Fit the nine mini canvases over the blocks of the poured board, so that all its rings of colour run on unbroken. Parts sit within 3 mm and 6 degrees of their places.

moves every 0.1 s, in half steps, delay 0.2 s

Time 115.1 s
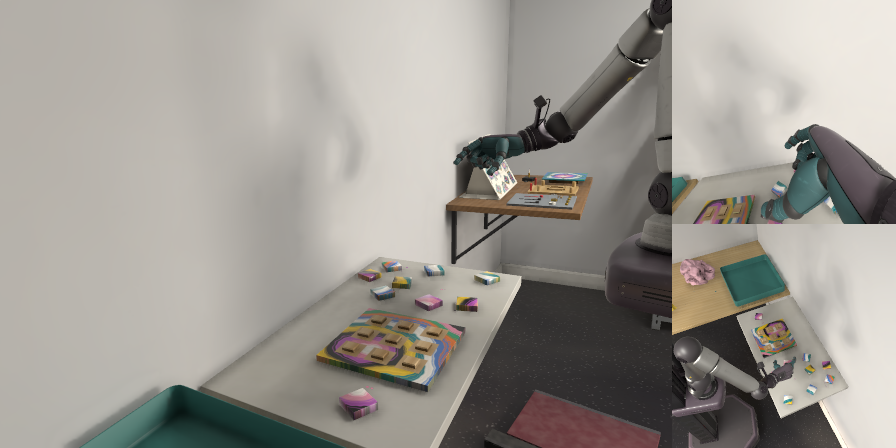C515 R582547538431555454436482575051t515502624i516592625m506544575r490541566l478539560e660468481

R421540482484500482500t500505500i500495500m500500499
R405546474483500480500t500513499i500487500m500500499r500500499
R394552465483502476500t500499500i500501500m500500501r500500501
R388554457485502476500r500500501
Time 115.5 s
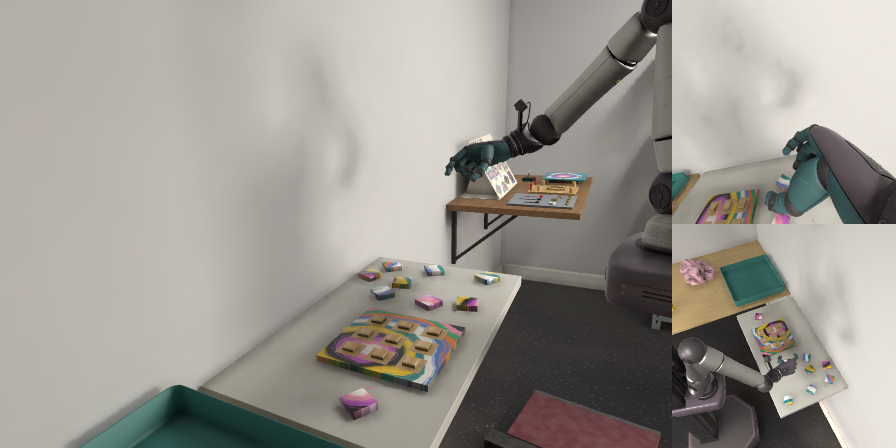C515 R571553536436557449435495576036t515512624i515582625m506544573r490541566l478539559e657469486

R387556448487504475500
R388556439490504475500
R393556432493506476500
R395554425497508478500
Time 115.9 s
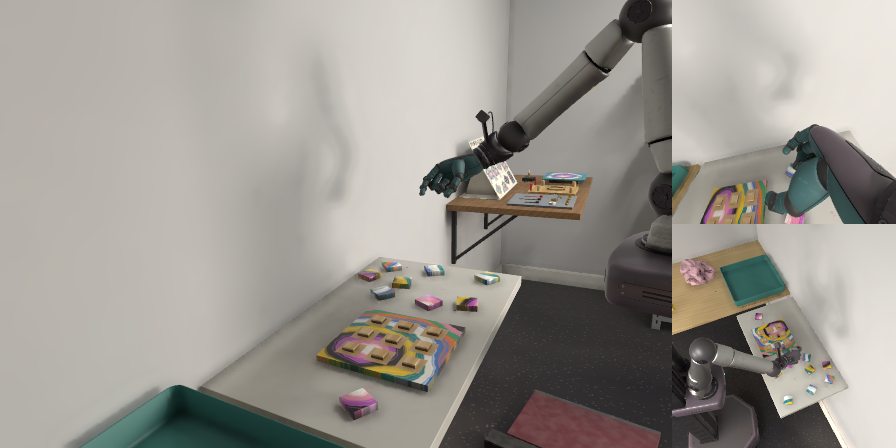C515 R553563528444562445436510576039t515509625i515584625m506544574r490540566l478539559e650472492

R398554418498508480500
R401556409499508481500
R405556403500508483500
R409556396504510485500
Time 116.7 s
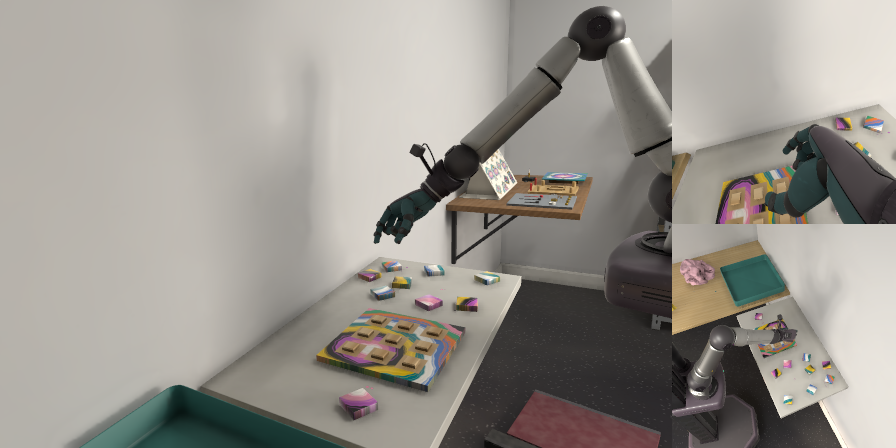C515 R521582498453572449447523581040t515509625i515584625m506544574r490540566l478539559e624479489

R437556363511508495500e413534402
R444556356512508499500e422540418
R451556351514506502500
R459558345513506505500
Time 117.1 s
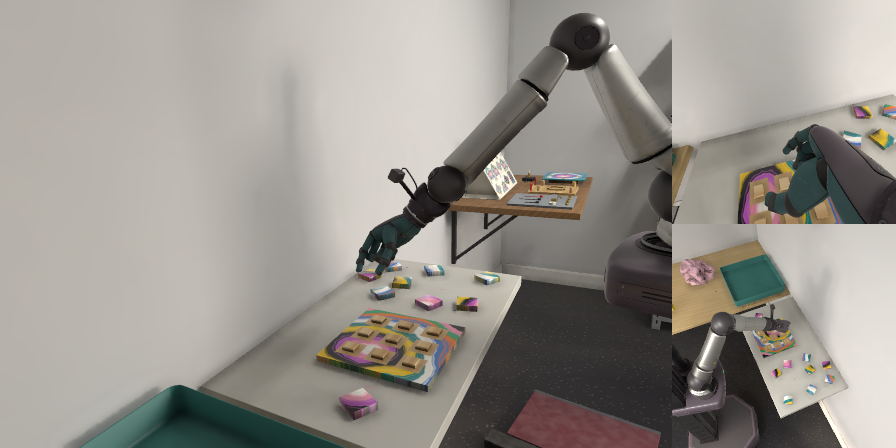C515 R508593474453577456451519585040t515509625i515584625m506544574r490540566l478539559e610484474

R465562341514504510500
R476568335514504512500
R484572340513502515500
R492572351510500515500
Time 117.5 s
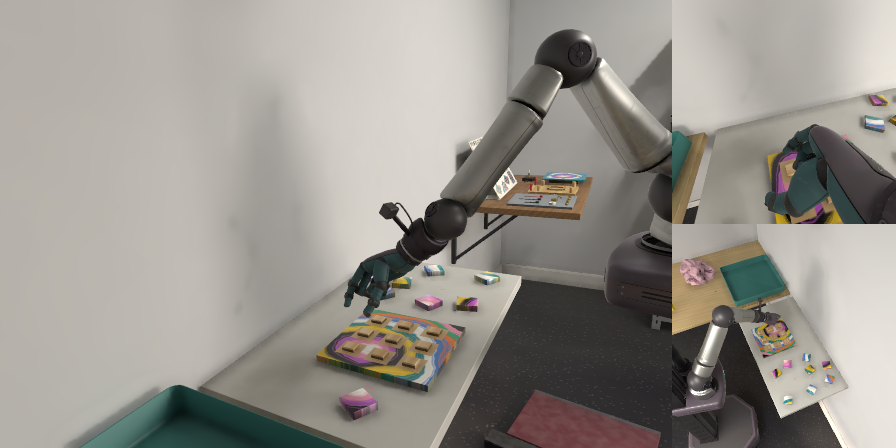C515 R502603448448577464453510588040t515509625i515584625m506544574r490540566l478539559e599493463

R500572372509500513500
R505566401506500513500
R508558428504500509500
R506544457503498508500
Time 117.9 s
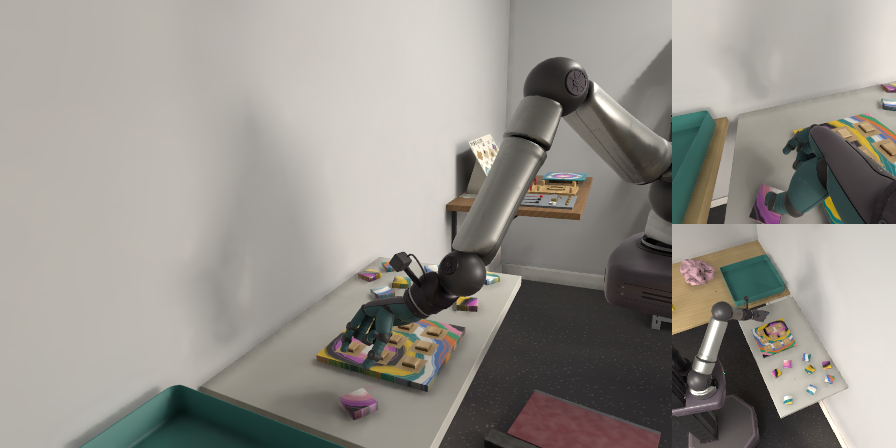C515 R502615428443575468453502588040t515509625i515584625m506544574r490540566l478539559e590505450

R505530479
R503516493
R502506499500500500500
hold
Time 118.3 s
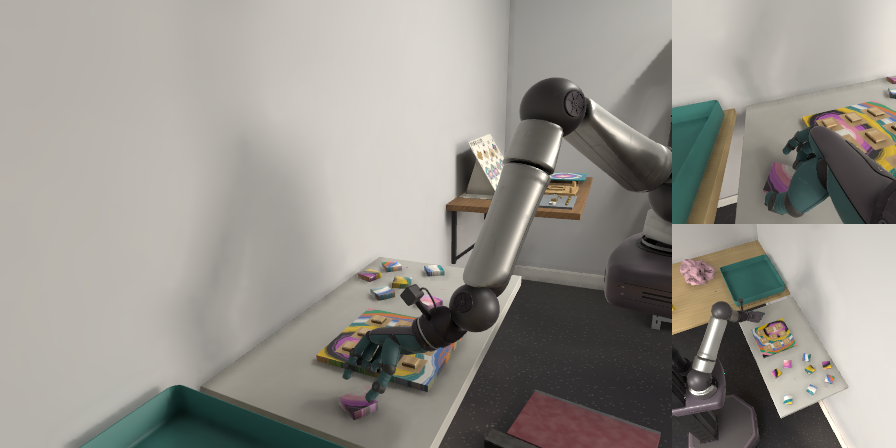C515 R502620424441574468452500588040t515509625i515584625m506544574r490540566l478539559e588510446

hold
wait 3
R506496501
hold
hold
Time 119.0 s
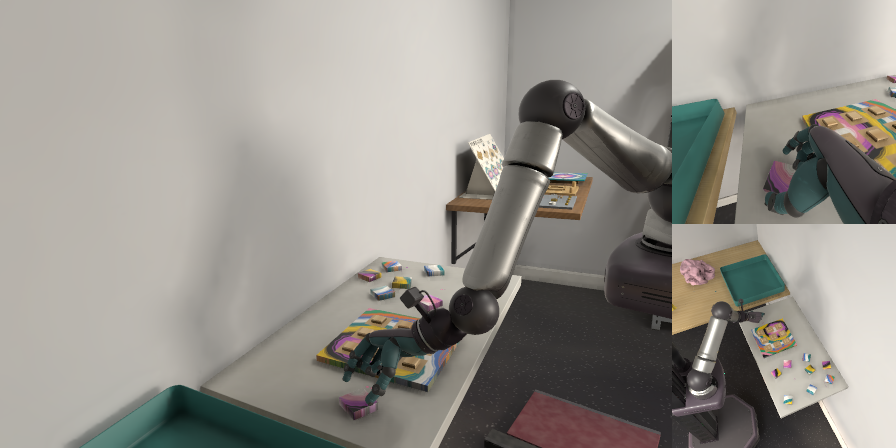C515 R502620424441574468452500588040t515509625i515584625m506544574r490540566l478539559e587511446

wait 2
R502508503
R502518503
R502528503
R501530502
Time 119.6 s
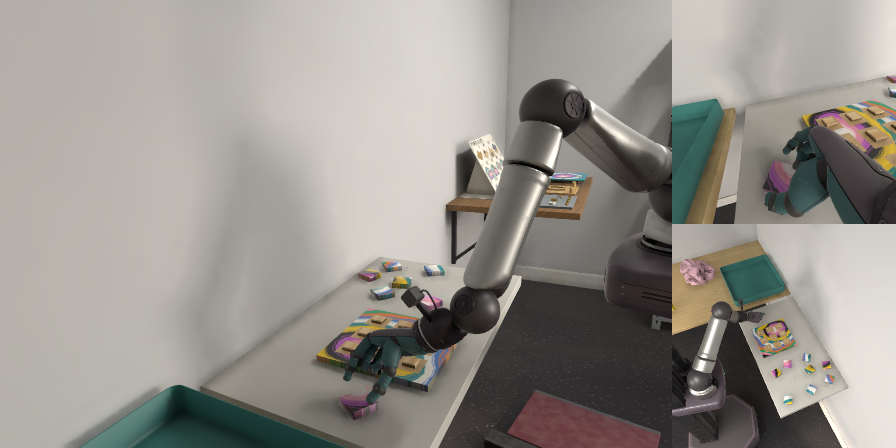C515 R502621424441574468452500588040t515509625i515584625m506544574r490540566l478539559e587511446

R503524500
R503518500
hold
hold
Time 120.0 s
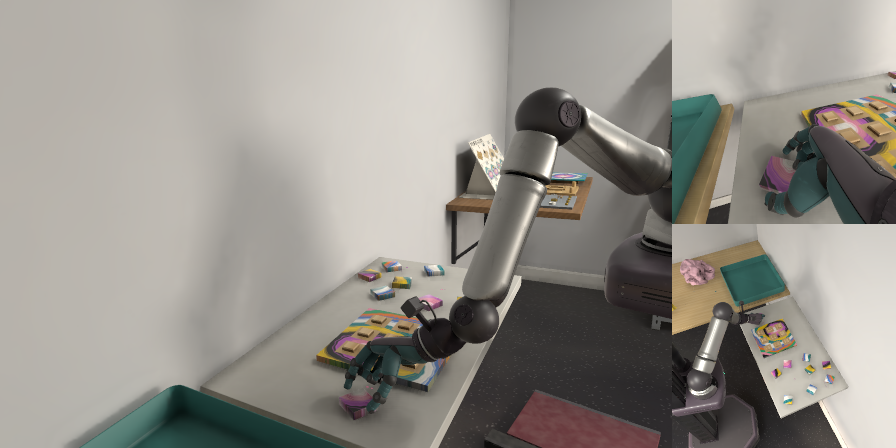C515 R502626425442575468452500588040t515509625i515584625m506544574r490540566l478539559e585515445

hold
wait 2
R503500500t500505500i500495500
hold
R503502500t500505500i500495500
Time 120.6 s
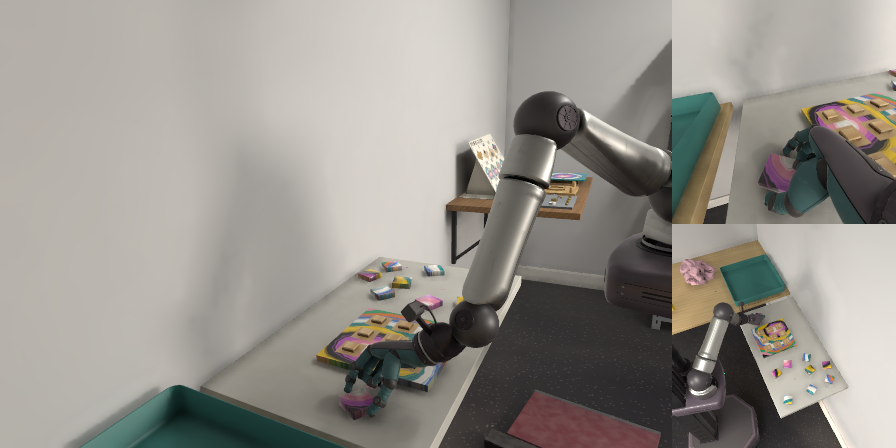C515 R502626425441574468452500588038t515510625i516583625m506544574r490540566l478539559e585515445

Rt500504500i500495500
Rt500503500i500495500
R503496500t500499500i499500500
R503482500t500505499i500495499m500500499r500500499
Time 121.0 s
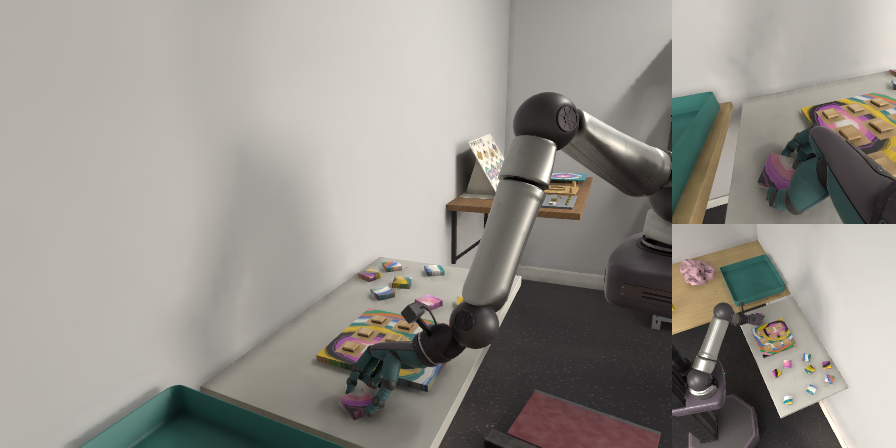C515 R502627425441574468452500588031t515514625i515577626m506544574r490540566l478539559e585515445

R503466500t501511499i501490499m500500497r500500497l501501498
R506454508500496503500t501515498i502486498
R508448519496492505500i501487498m500500497r500500497l501501497
R515454541494484509500t500515497i501485497m500500497r500500497
R521462561494476512500m500500497r500500497l500500498
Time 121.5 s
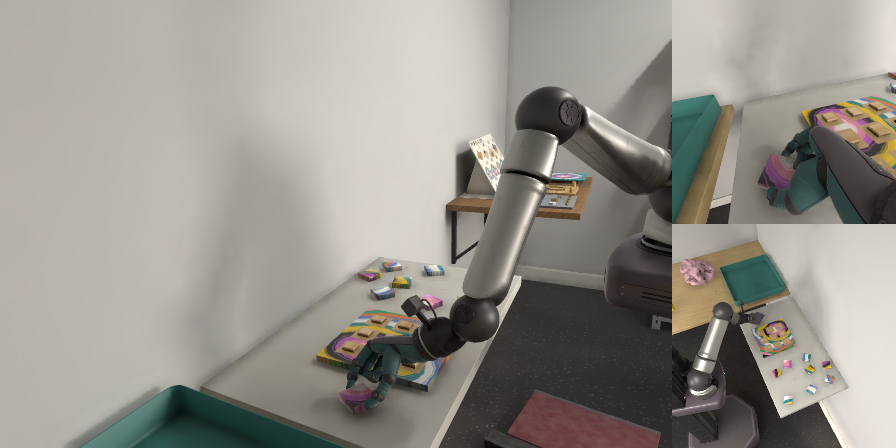C515 R503621426441574467451500587029t515516624i516576625m506544571r490540563l479540557e587511447

R529474585492466513500t500515498m500500497r500500497l500500498
R537484601491456511500t501515498m500500497r500500497l500500498
R540490611495452503500
R543496612502450496500m500500497r500501497l500501498
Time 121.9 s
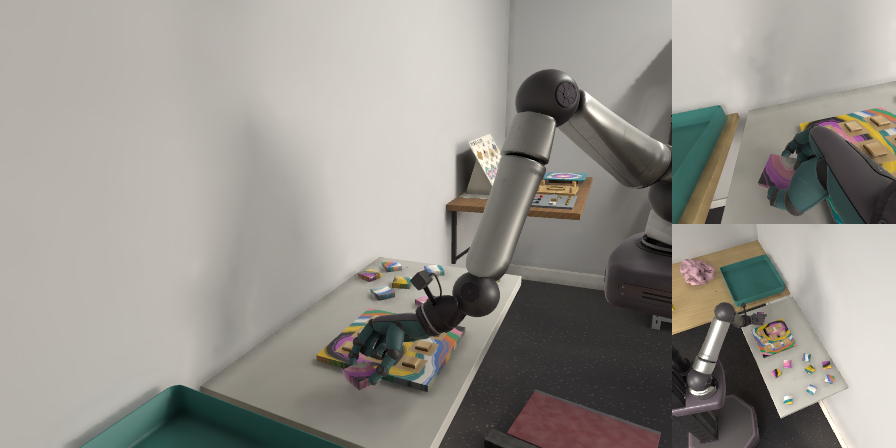C515 R505616435442569457440499580029t515516624i515576625m506544568r490540560l479540554e589505461

R537498601509454491500
R531502586511460492500m500500497l500501498
R524504564510470493500m500501498r499501499
R517504544508480494500
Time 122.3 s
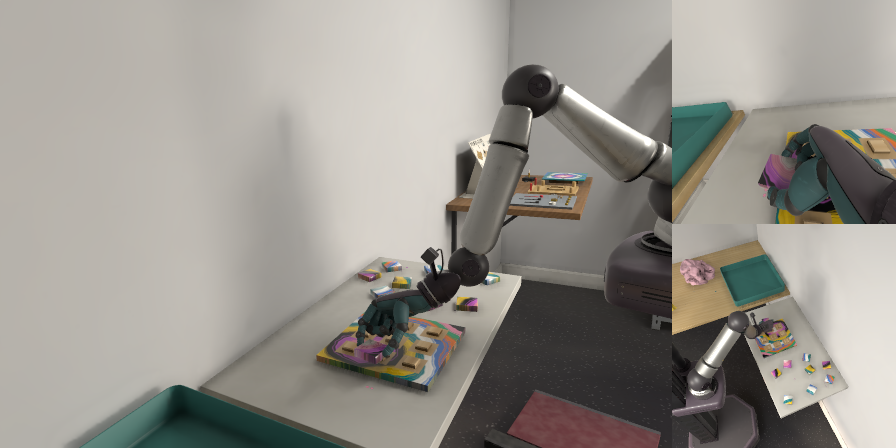C515 R512616453458571443420500559029t515516624i515576625m506544564r490541557l478541552e593503485

R510504525
Rr500501499
hold
hold
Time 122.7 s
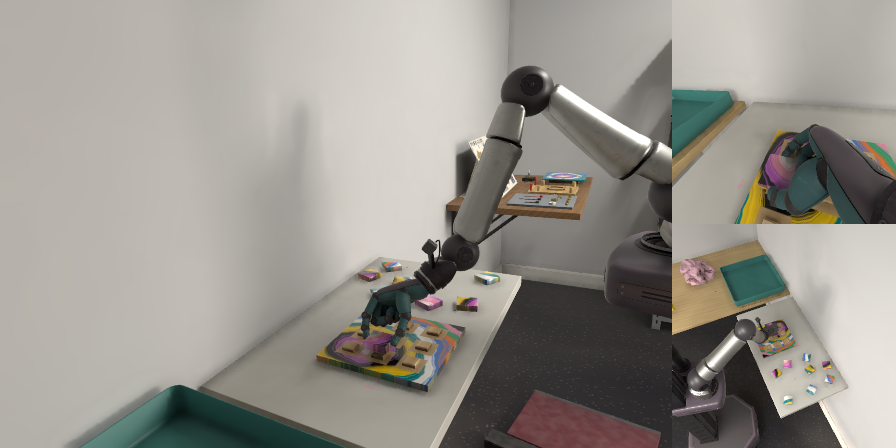C515 R514617459465574443415500552029t515516624i515576625m506545563r490542557l478541551e596503492

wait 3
R503506500498500501500
R503514500497500502500
R503520500
R502520499497500502500
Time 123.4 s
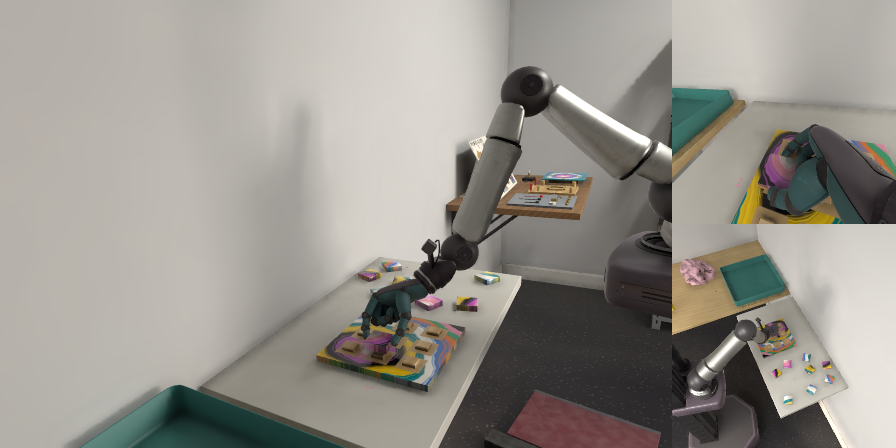C515 R514617459465574442415500552029t515516624i515576625m506545563r490543556l478541551e596504493

R502518499
R502516499
R501512502
R501508502
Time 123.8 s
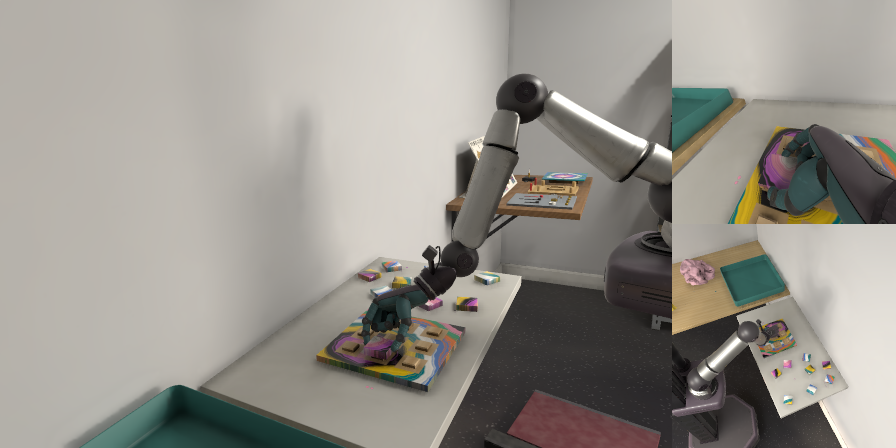C515 R514621459465573441415500552029t515516624i515576625m506545563r490543556l478541551e594508495

R503506500
hold
hold
hold
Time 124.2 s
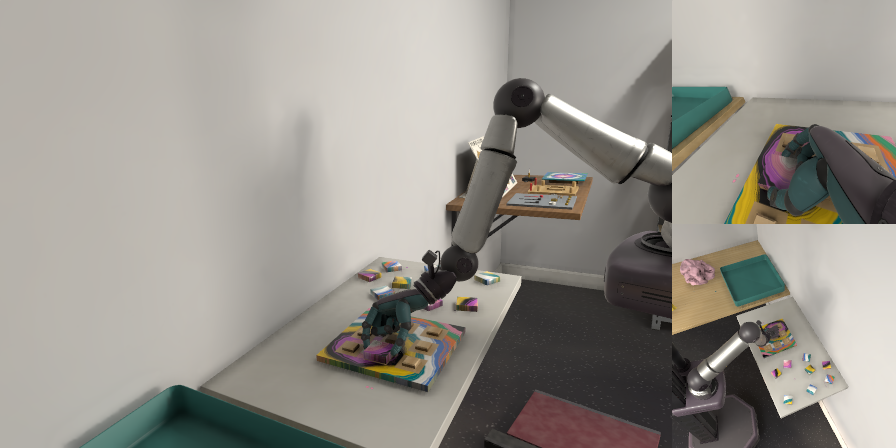C515 R514623459465573441415500552029t515516624i515576625m506545563r490543556l478541551e593509495

Rt501512499i501489499
R502500499t500504500i500496500
Rt500499500i500501500
R502498499t500497500i500503500
R503488500t500495500i500505500
R504476502t500493500i500507500m500499505r500500503l500500503
R505468511498504501500t500496500m500499506r500499504l500499503
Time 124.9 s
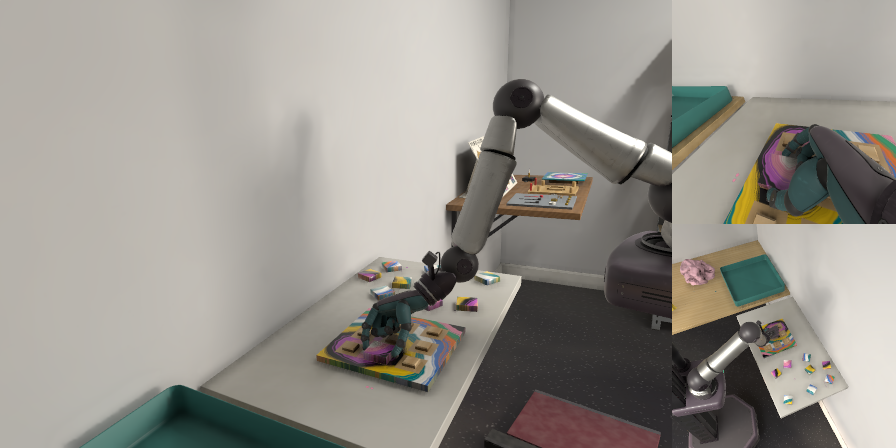C515 R514623459465573441415500552034t515513624i515579625m506545563r490543556l478541551e593509495

R509466523495510503500i500503500m500500506r500498507l501498506
R518470546492518506500m500500506r500499504e521480512
R525476570490528510500m500500505r500501503l500500503
R535482598488538511500r500500502l500500502
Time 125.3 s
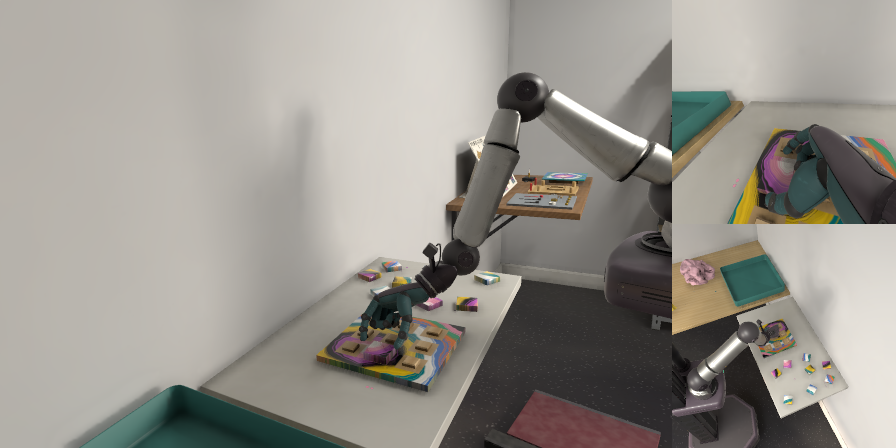C515 R515617463460570442418500557041t515509624i515585625m506544571r490541563l479539557e596505496

R540488619488548511500m500500502r500500502l500500502
R546494637491556509500
R549498649493560507500r500499501
R550498653498562504500r500499501
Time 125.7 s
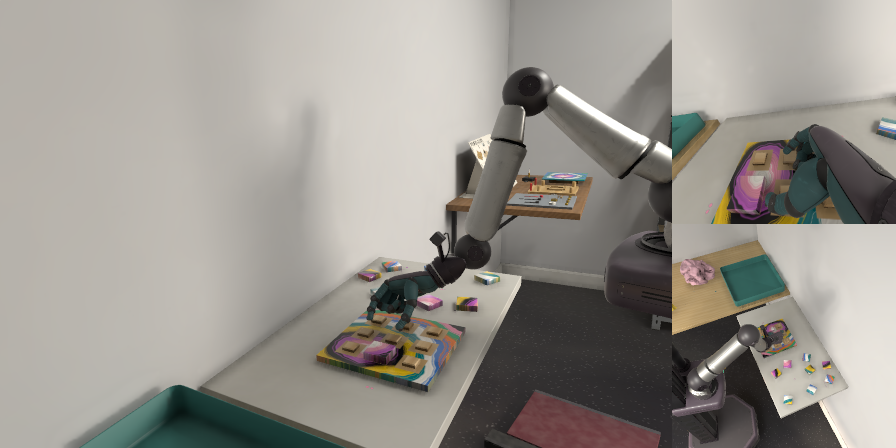C515 R521615483441564451436500577041t515509624i515585625m506544574r490541565l478539559e600503501

R551498655500564503500
R551498655501564502500
R550500653501564502500
R548498655500564500500
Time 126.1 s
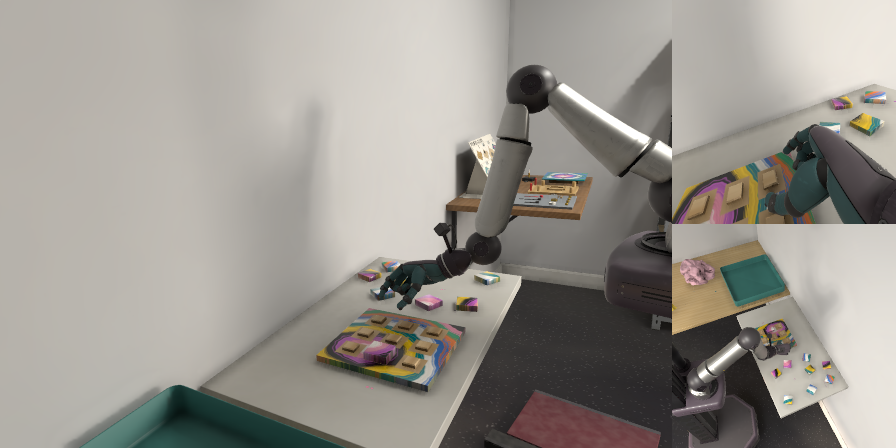C515 R527615506428563471462500593041t515509624i515585625m506544574r490540566l478539559e603502504

R547498653500564497500
R544500648501562494500
R542504639501560492500e489502488
R534510621500552490500e484508487
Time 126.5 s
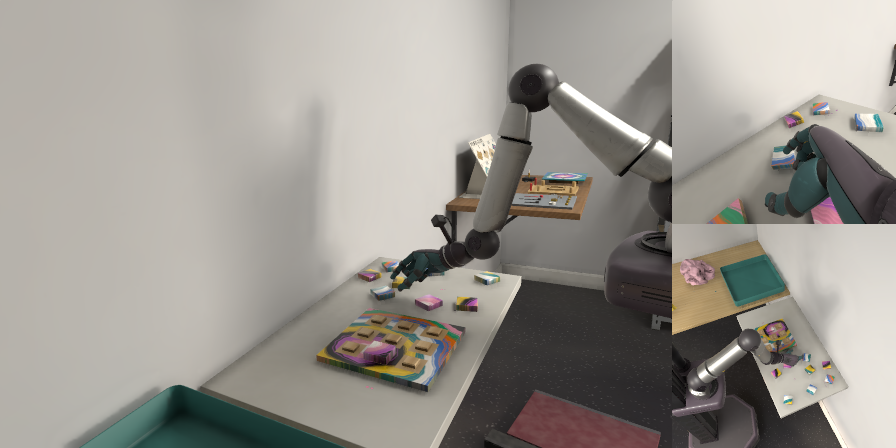C515 R534615532423564498497500600041t515509624i515585625m506544574r490540566l478539559e604502505

R529514600497544490500
R520518574499532491500
R514518551498522494500
R508516529499512496500
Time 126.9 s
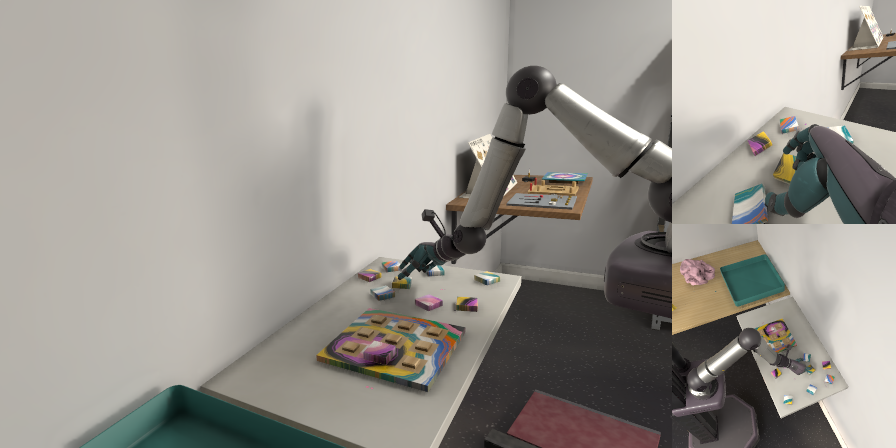C515 R539618551428568517523500597041t515509624i515585625m506544574r490540566l478539559e602503504

R505512514
hold
hold
hold
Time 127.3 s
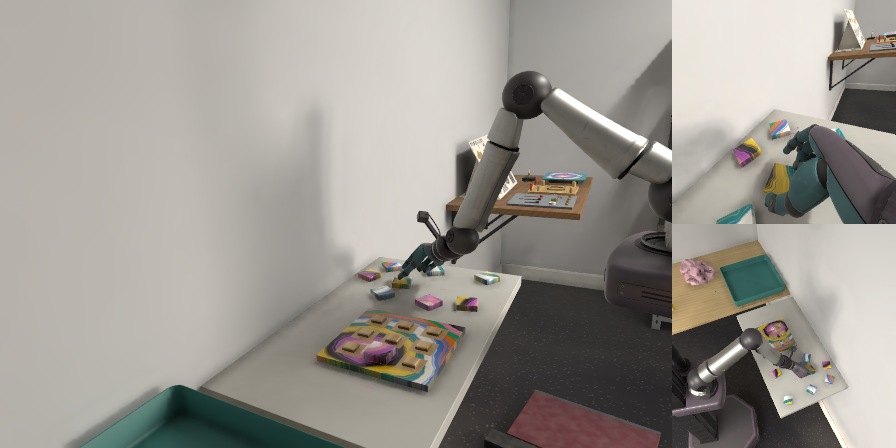C515 R540620555431569520528500596041t515509624i515585625m506544574r490540566l478539559e601505504

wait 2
R502508499500502500500
R502518499
R502528499
R502530499500502500500
R502526499
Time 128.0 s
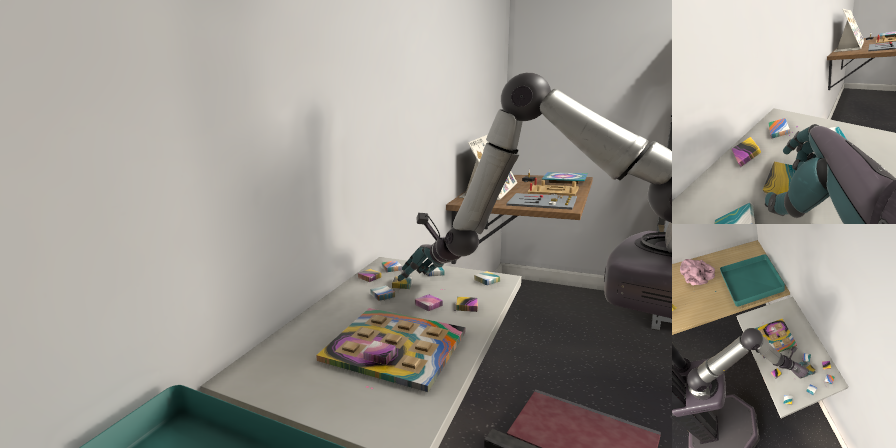C515 R540622554431569521529500596041t515509624i515585625m506544574r490540566l478539559e599508505

R502520499
hold
hold
hold
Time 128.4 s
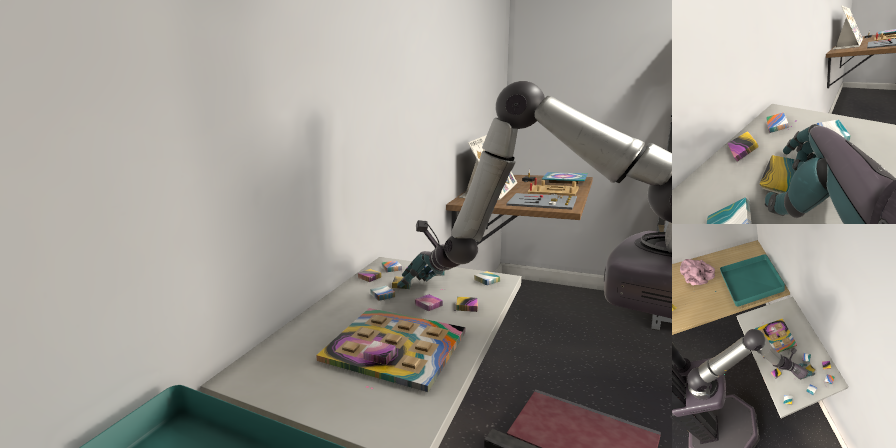C515 R540626554431569522530500595041t515509624i515585625m506544574r490540566l478539559e598511505

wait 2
R503500500t500511500i500490500
Rt500504500i500496500
Rt500503500i500497500
R503500500t500503500i500496500
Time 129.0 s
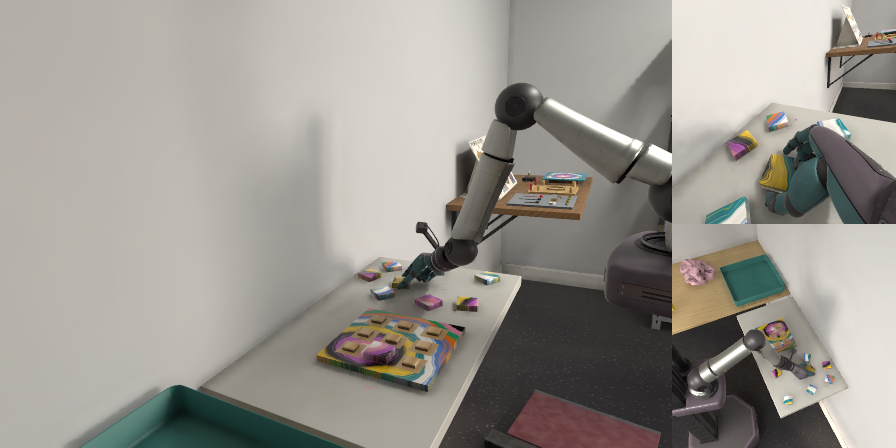C515 R540627554431570522530500595033t515514625i515580626m506544574r490540566l478539559e597511506

Rt500503500i500495500
R503496500t500504500
R503482500i501496499
R503466498t501509499i501490499m500500497r500500498l501500498
R502454489501500502500t501515497i501485497r500500497
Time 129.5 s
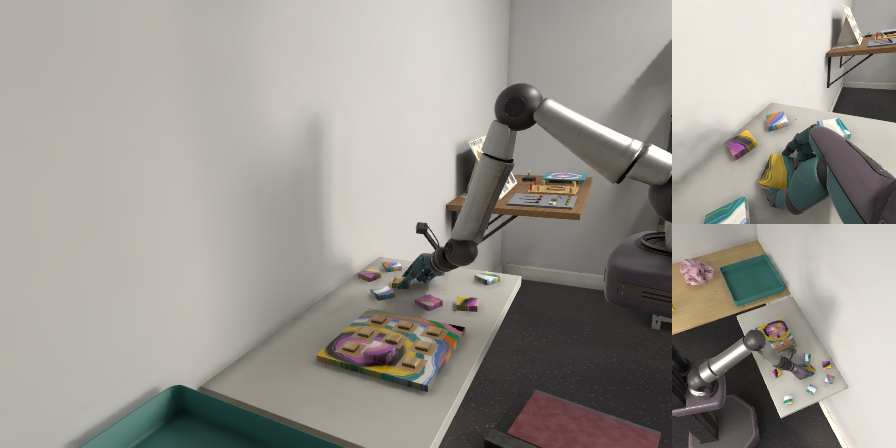C515 R540627554431570522530500595031t515515625i515577626m506544574r490540566l478539559e598511505

R500450473501502504500i501486498m500500497l501500497
R497454448502504506500t501516497i501485497m500500497r500500497
R494460423501506509500m500500497r500500497l500500498
R490472389504506509500i502485497m500500497r500500497l500500498
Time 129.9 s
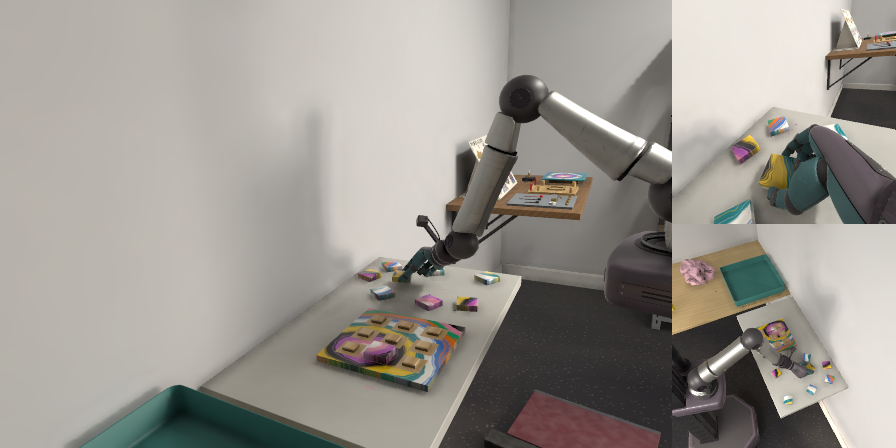C515 R540620552431569522530500595029t515516624i515576625m506544571r490540563l479539557e600505502

R489482363504508509500
R485490341503510508500t501515498m500500497r500501497l500501498
R485494330501512504500
R485498324500512503500m500500497r500501498l500501498
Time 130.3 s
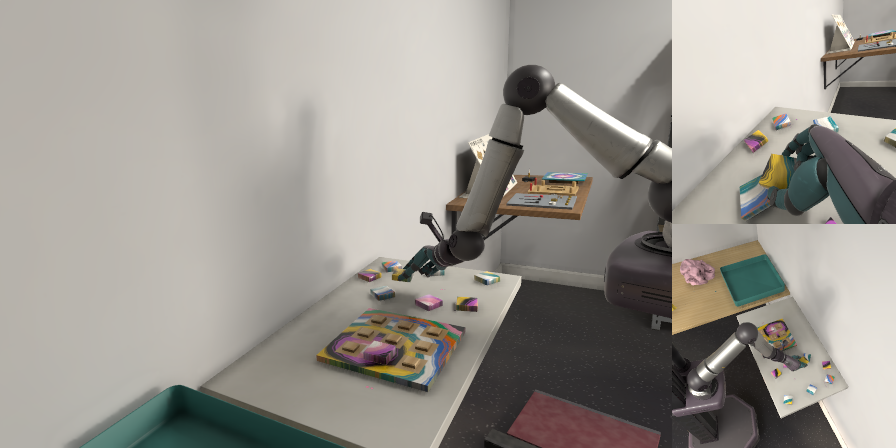C515 R538616534428565526534500594029t515516624i515576625m506544567r490540560l479540554e596502492

R484500322500512500500
R483500321500512500500t501516498m500501498r499501498l500501498
R485500320499512498500
R485498320499512498500
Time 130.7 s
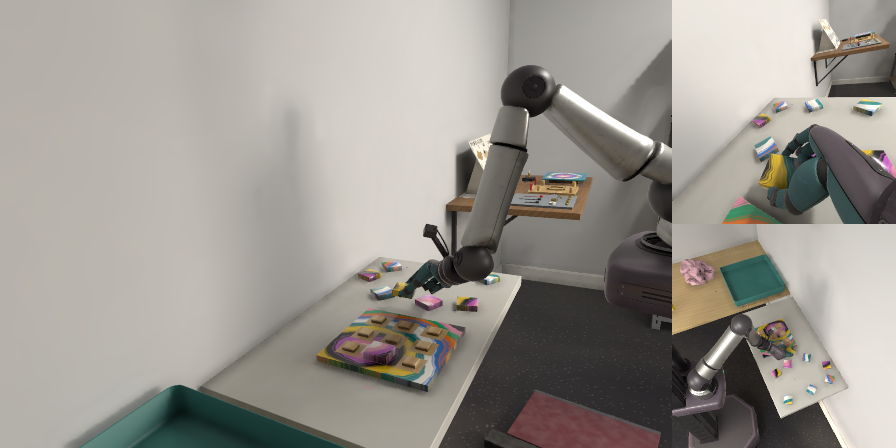C515 R535615506429564531540500592029t515516624i515576625m506544564r490541557l478541552e591504478

R484498322498512497500r500502499
R483500328497510495500
R485502337497510495500
R487504357495508493500
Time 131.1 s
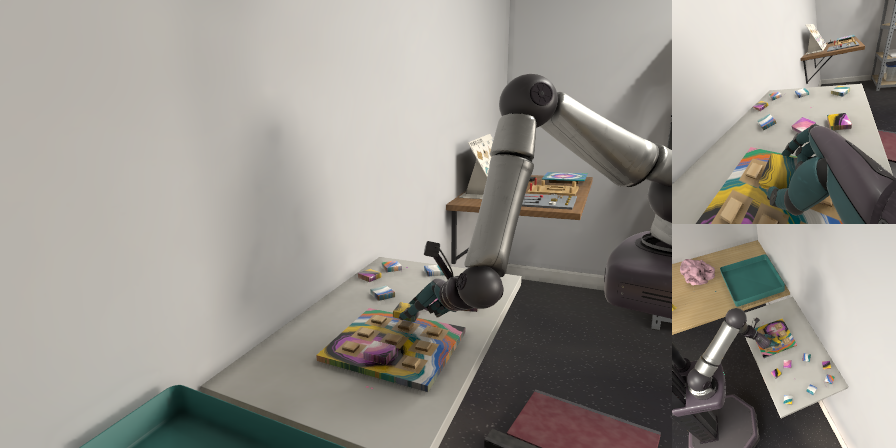C515 R532615477432565535547500588029t515516624i515576625m506545563r490543556l478542551e586510464

R490506382497508492500
R493506414
R496506442497504495500
R500506468
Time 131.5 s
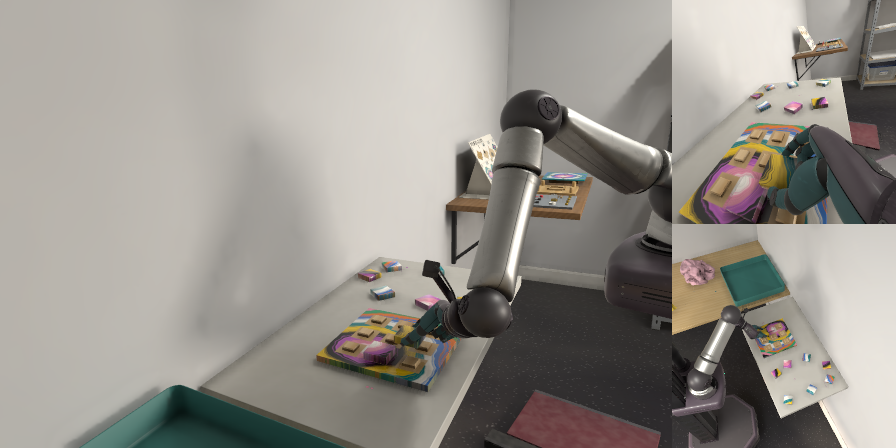C515 R530616455437568538551500586029t515516624i515576625m506545563r490543555l478542551e583517454

hold
R502502496
hold
hold
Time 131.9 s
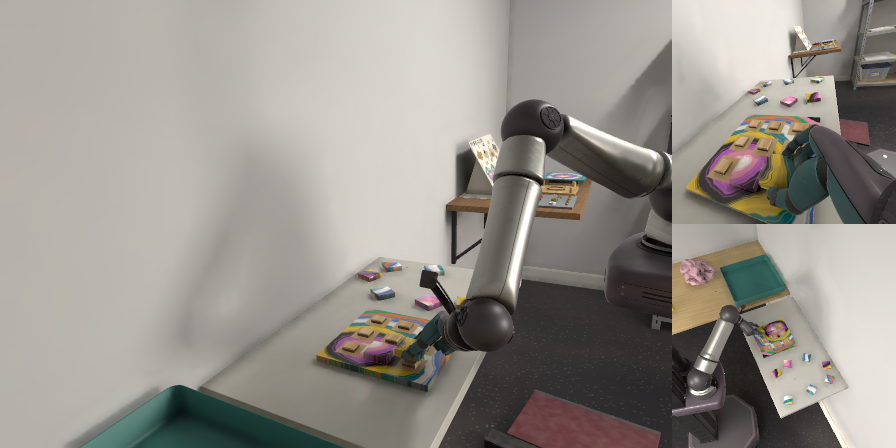C515 R529617449439570537552500585029t515516624i515576625m506545563r490543555l478542551e582518452

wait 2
R501506502
R501514502500498500500
R501520502
R500520500
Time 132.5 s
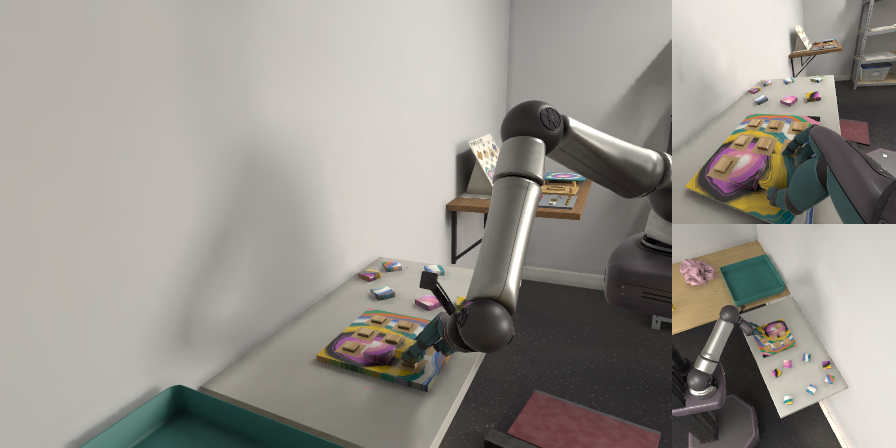C515 R529618449439570537552500585029t515516624i515576625m506545563r490543555l478542551e582519452

R502518499
R503516500
R503512500
R503508500
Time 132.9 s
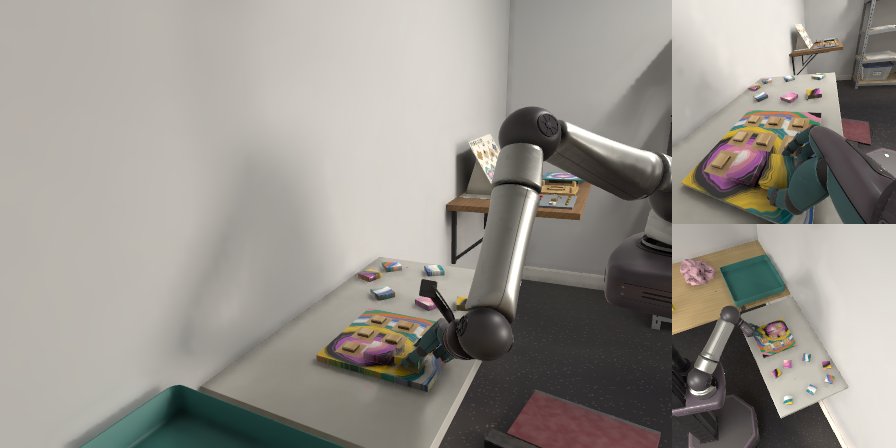C515 R529622449438570537551500586029t515516624i515576625m506545563r490543555l478542551e581522451

hold
R503502500
hold
hold
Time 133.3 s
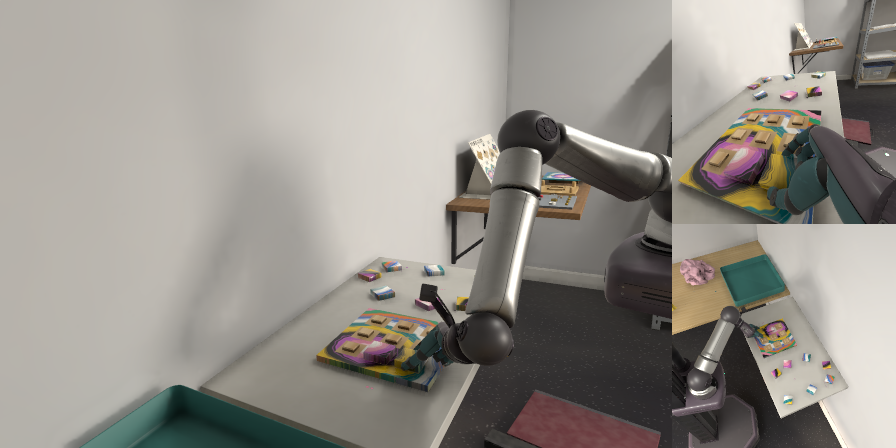C515 R529623449438570537551500586029t515516624i515575625m506545563r490543555l478542551e581522451

hold
R503500500t500512498i501489498
R503502500t500504500i500496500
Rt500499500i500501500
R503500500t500497500i500503500
R500488500t500495500i500505500
R501474502t500494500i500508500m500499505r500498504l500499504
R505464511501502502500t500496500i500506500m500498507l500499503
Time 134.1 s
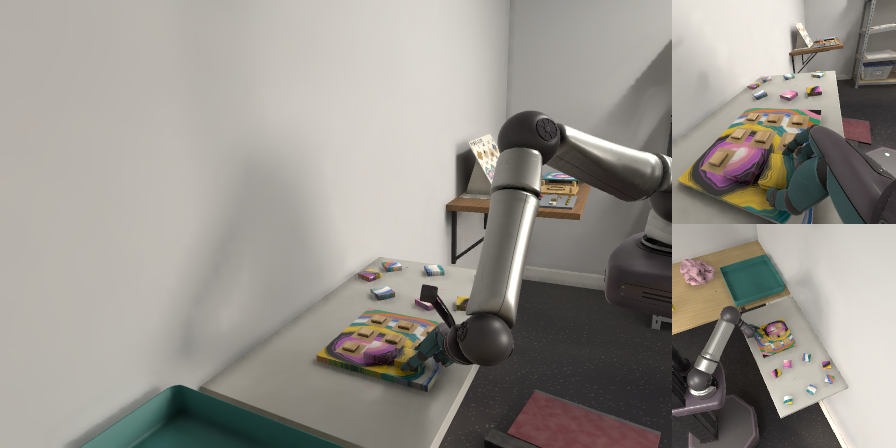C515 R529623449438570537551500586035t515512625i515579625m506545563r490543555l478542551e581523451

R512462524501506502500i500503500m500498508r500498507l501498506
R518468546502510503500m500500506r500500504l500499503
R524474569503514505500t500501500r500500504l500500503
R533480599505518507500t500501500m500501502r500500502l500500502
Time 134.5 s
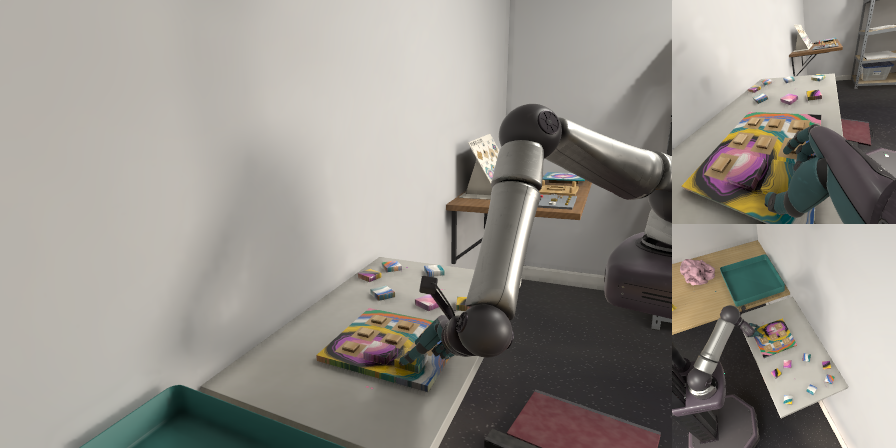C515 R530619451439569538553500585040t515509625i515584625m506543571r490541561l478540556e582518453

R542486622505524507500r500500502
R548492640503528505500m500500501r500500502
R552496652502530503500l501500501
R552498659501530502500r500499501
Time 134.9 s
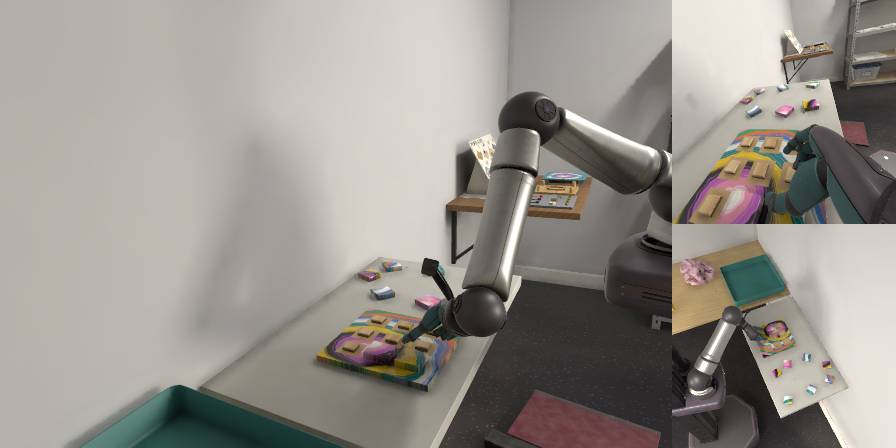C515 R535616467441566546561500579040t515509625i515584625m506544574r490541564l478539558e584513462

R553498661499530498500
R552500657495530496500
R549504649491530491500
R543508629489526491500
